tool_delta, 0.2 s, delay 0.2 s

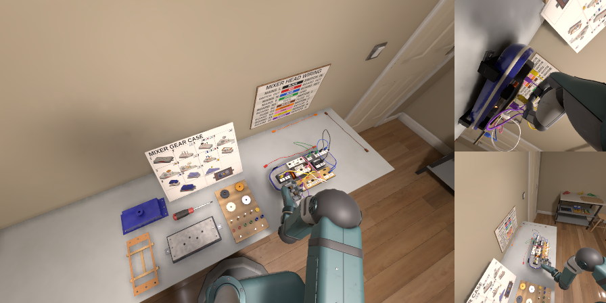R 337 805 318, 80 11 59, -59 -5 81, 0, tips 17 42 107, 19 51 108, 6 45 63. Base. Head 82 58. Camera 931, 0 85 53, 100 0 0

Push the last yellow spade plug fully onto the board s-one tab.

R507500499500500500501t505527477i506476478m500501499 B500500500
